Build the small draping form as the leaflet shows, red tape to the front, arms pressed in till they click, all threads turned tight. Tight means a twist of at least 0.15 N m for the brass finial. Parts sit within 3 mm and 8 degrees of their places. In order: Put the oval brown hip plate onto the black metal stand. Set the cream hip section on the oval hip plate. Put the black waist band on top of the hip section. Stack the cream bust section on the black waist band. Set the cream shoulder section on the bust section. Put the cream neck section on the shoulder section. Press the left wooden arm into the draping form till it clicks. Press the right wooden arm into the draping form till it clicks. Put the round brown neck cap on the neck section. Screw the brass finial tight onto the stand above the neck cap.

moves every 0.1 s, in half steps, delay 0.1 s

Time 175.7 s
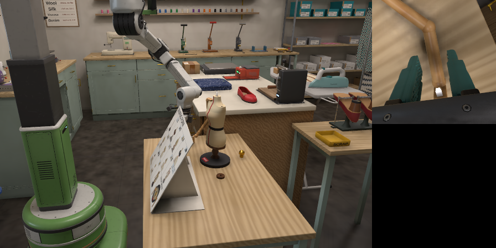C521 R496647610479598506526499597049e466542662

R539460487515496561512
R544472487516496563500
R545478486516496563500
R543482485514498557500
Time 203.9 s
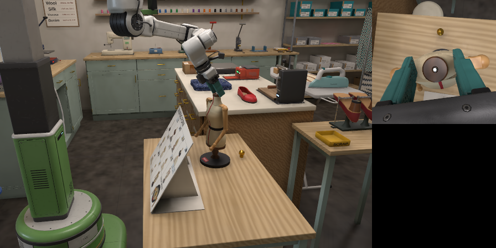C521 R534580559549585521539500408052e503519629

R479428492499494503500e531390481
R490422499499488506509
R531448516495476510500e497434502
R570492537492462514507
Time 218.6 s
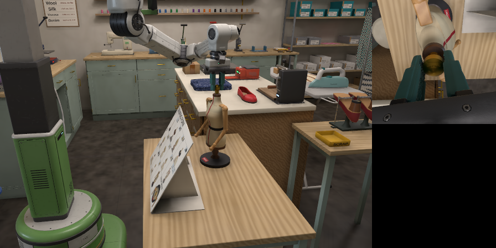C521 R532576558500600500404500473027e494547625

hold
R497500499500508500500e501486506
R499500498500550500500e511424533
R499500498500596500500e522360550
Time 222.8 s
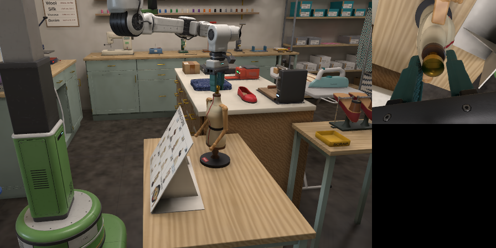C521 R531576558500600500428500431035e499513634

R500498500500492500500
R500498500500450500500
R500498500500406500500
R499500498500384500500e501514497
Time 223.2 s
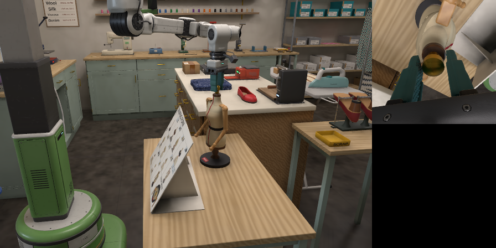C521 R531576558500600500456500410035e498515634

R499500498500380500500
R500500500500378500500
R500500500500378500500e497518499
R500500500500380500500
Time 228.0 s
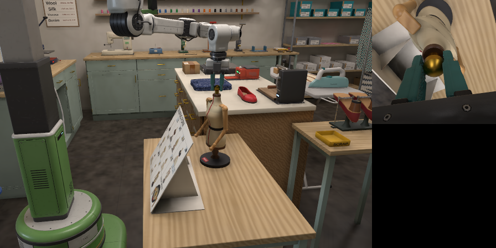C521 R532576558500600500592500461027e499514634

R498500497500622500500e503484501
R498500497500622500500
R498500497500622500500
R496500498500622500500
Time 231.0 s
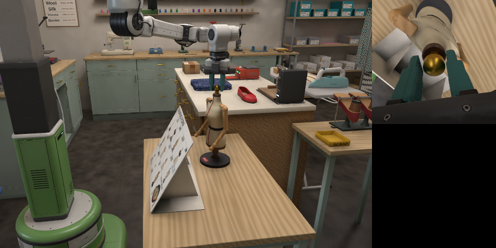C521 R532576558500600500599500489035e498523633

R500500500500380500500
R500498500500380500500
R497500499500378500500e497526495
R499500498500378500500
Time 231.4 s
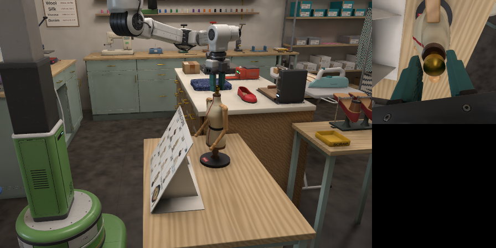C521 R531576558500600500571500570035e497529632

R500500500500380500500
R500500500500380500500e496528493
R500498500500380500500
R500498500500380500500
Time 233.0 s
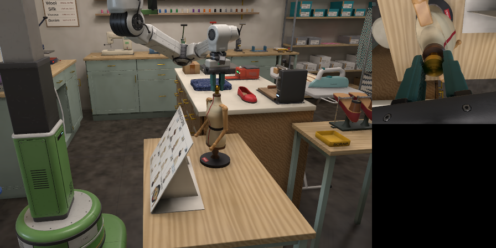C521 R532576558500600500404500473027e494546626

R497498499500522500500e506462517
R499498498500570500500e518394541
R497498499500606500500e519382538
R498498501500618500500
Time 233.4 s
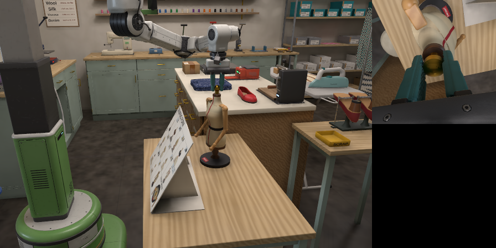C521 R532576558500600500401500516027e496531632

R498500501502620499500e508460505
R499500498502622499500
R499500498500622500500e505472504
R499500498500622500500
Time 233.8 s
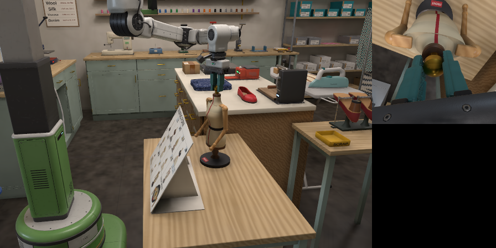C521 R531576558500600500461500592027e497524633

R499500498500620500500
R499500498500620500500e504476502
R499500498502622499500
R499500498502622499500
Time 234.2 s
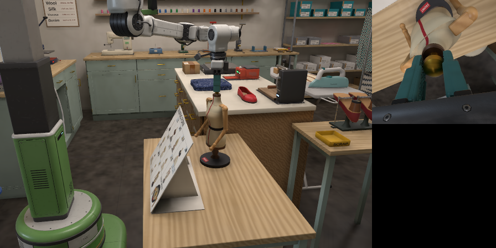C521 R531576558500600500547500588027e498519634

R499500498502620499500e504480500
R499500498502620499500
R499500498502622499500
R499500498500622500500
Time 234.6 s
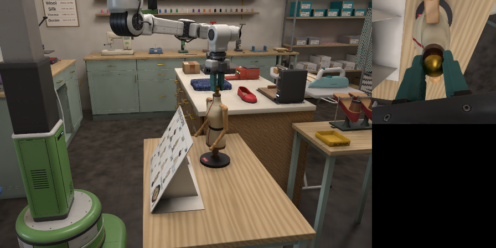C521 R532577558500600500598500519027e498515634

R498500497500622500500
R498500497500622500500
R498500497500620500500
R498500497500620500500
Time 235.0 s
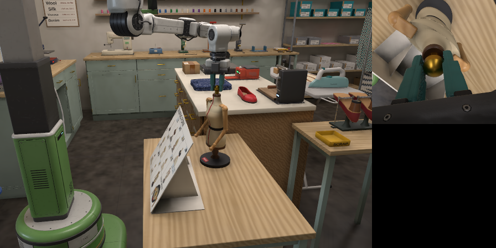C521 R532577558500600500583500445027e499514634

R498500497500622500500e505484497
R498500497500622500500
R496500498500622500500e499516498
R496500498500622500500
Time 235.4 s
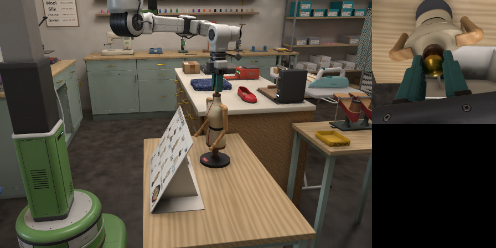C521 R532577558500600500509500400027e499513634

R497500499500620500500
R497500499500620500500
R497500499500598500500
R497500499500552500500
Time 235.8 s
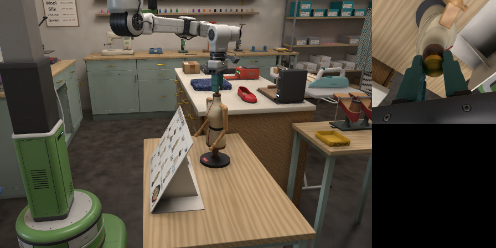C521 R532577558500600500433500426027e499512634

R497500499500516500500
hold
hold
R497500499500500500510
R497500499500500500508
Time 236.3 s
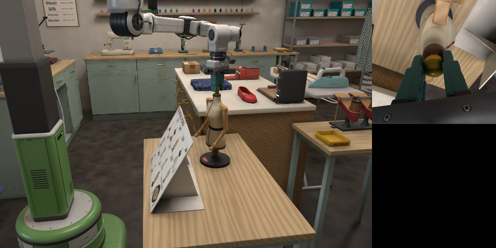C521 R532577558500600500427500431027e499512634

hold
R497500499500498500500
hold
hold
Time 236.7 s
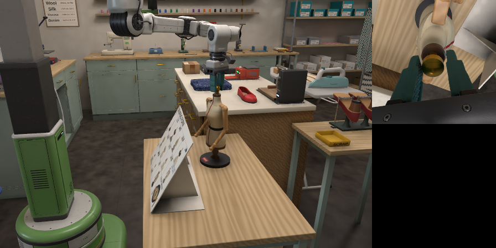C521 R531577558500600500428500431035e499512634

R500498500500476500500
R500498500500430500500e500502500
R500500500500396500500
R500500500500382500500
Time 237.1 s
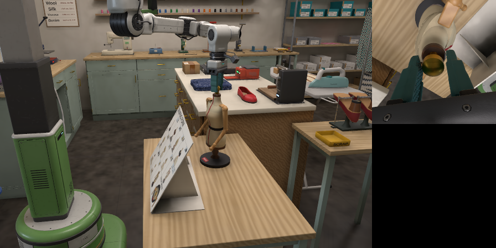C521 R531577558500600500474500403035e499514634

R500500500500378500500e499514498
R500500500500378500500
R500500500500380500500
R500498500500380500500
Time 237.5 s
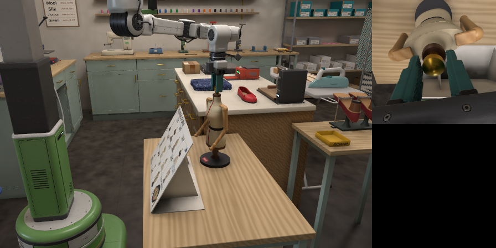C521 R532577558500600500559500420035e498518634

R499498498500380500500e499516498
R499500498500380500500
R500500500500380500500
R500500500500378500500e498520497
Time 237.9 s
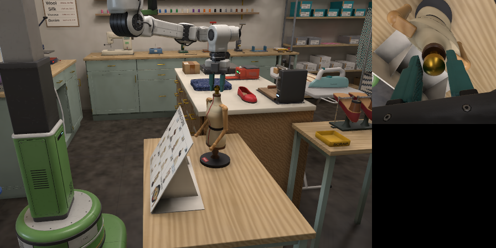C521 R531577558500600500599500484035e498522633

R500498500500378500500
R499498498500380500500
R500500500500380500500e497526495
R498500501500380500500
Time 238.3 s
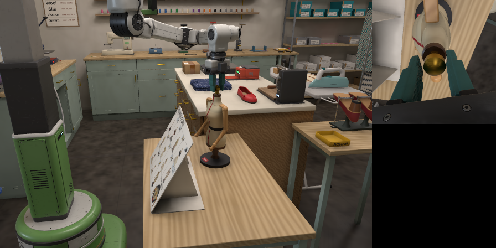C521 R531577558500600500566500575035e497527632

R500500500500378500500
R500500500500378500500e496528493
R500500500498380501500
R500498500500380500500e496528493
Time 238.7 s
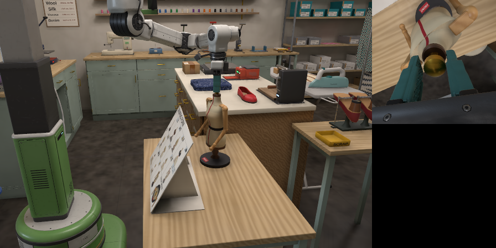C521 R531577558500600500483500599035e496534631

R500500500500380500500
R499498498500380500500
R499500498500380500500e495532489
R500500500500384500500e497516495
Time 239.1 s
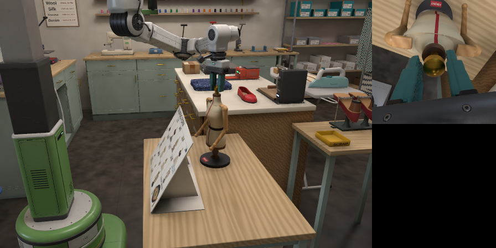C521 R531577558500600500419500559035e495541628

R500500500500388500500e498502501
R500498500500386500500
R500498500500396500465e496522490
R500500500500438500500
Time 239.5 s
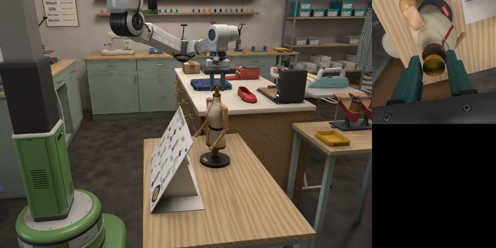C521 R532577558500600500403500476035e494544627

hold
hold
R497500499500500500500
hold
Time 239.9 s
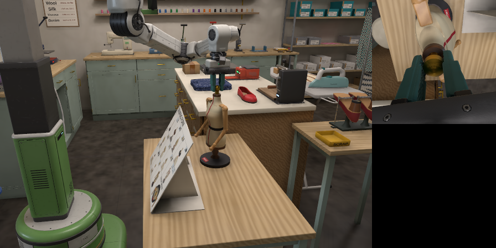C521 R532577558500600500404500472027e494544627

R499498498500514500500e504478510
R499498498500558500500e514412534
R497500499500598500500e519382538
R498500501500614500500e512416523
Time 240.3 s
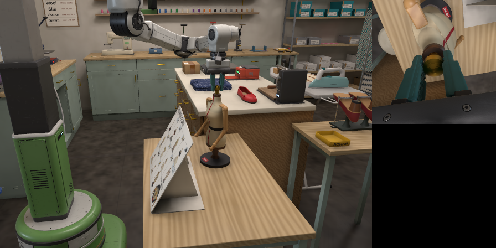C521 R532577558500600500402500521027e497530632

R498500501500616500500
R499500498502616499500e507470503
R499500498502616499500
R499500498500616500500
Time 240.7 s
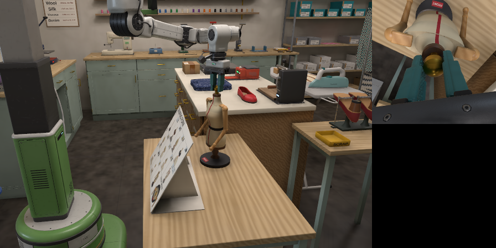C521 R531577558500600500443500582027e498522633

R499500498500616500500e502480503
R499500498500616500500
R499500498500616500500
R499500498500616500500e504478500
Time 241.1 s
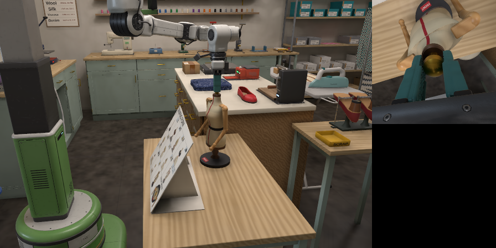C521 R531577558500600500524500597027e498519634

R499500498500618500500
R499500498500618500500
R499500498500616500500
R499500498500616500500
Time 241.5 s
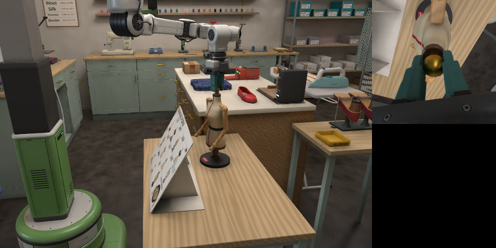C521 R532577558500600500589500545027e498515634

R498500497500616500500
R498500497502618499500
R498500497500618500500
R498500497500618500500e503488498
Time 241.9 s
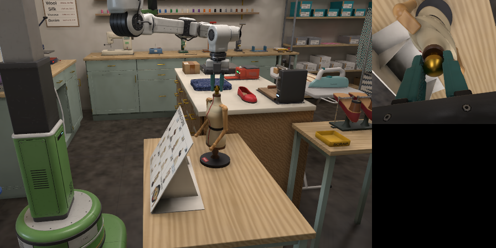C521 R532577558500600500588500453027e499513634

R498500497500616500500
R498500497500616500500
R498500497500618500500e497518502
R496500498498618501500
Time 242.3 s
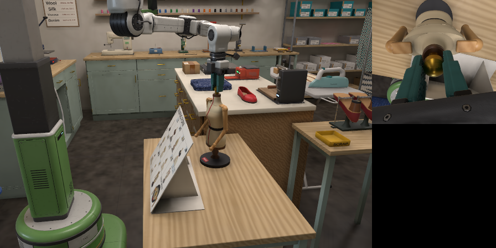C521 R532577558501600500522500403027e499513633

R496500498498618501500
R497500499500618500500
R499500498501604502500
R499500498501562502500
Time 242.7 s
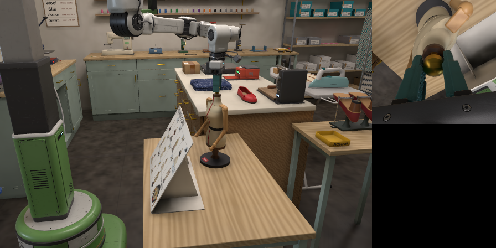C521 R532577558500600500453500412027e499513634

hold
hold
R499500498500502500525
hold
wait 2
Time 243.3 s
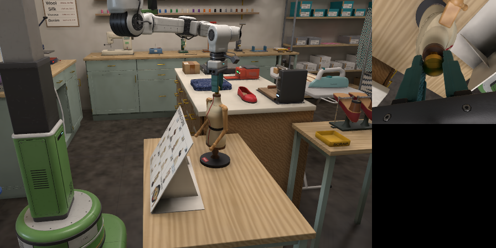C521 R532577558500600500446500416027e499512633

hold
hold
hold
hold
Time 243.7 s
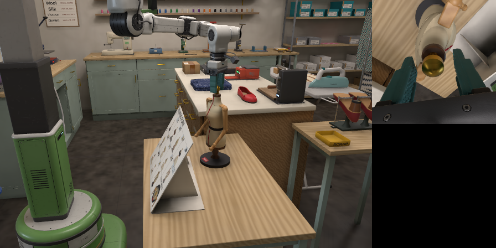C521 R532577558500600500445500416052e499512633

hold
R500482500
R499460498500500500522e499490503
R499440498e498500504
R498432501500500500540e498502504
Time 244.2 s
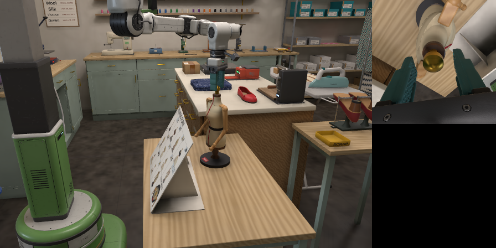C521 R531571558500600500445500416052e499511633

R498440501500500500540e502492499
R500456500500500500540e503496498
R502474499500500500534e504502495
R500490500e502506496
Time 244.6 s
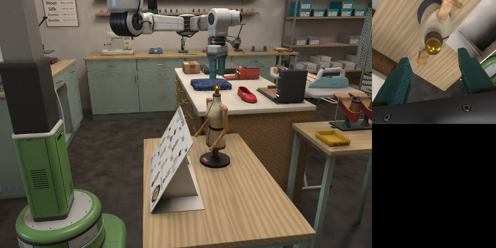C521 R531560558500600500445500416078e500511633

hold
hold
hold
hold
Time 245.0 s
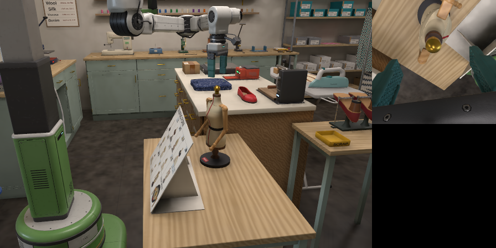C521 R531559558500600500445500416094e500511633

hold
hold
hold
hold
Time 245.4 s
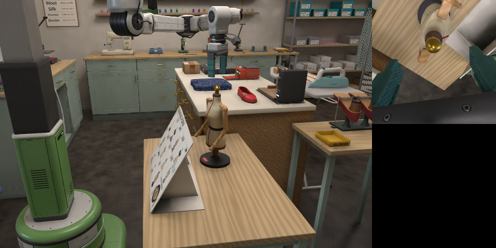C521 R531559558500600500445500416094e500511633

hold
hold
hold
hold
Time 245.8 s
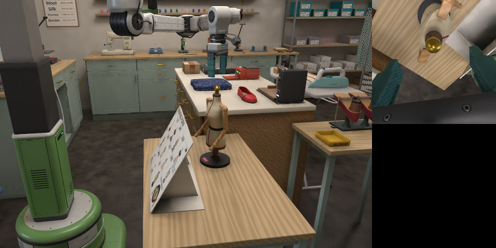C521 R531559558500600500445500416094e500511633

done
